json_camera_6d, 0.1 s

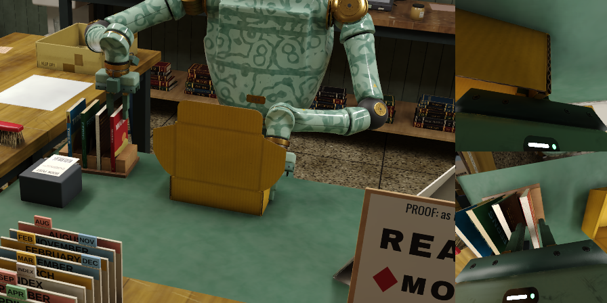R -304 -105 1825, -5 91 42, 98 12 -14, 31. L 106 117 1743, -18 98 -10, 96 15 -22, 9. Base. Camera 839, 5 -91 -41
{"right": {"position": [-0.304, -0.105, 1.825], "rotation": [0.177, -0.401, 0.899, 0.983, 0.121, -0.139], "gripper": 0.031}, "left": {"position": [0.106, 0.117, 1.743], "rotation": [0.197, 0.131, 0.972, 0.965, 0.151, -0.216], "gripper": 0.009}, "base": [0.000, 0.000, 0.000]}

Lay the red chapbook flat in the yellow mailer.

{"right": {"position": [-0.303, -0.105, 1.825], "rotation": [0.177, -0.402, 0.898, 0.983, 0.121, -0.139], "gripper": 0.000}, "left": {"position": [0.106, 0.117, 1.743], "rotation": [0.197, 0.134, 0.971, 0.965, 0.149, -0.216], "gripper": 0.000}, "base": [0.000, 0.000, 0.000]}
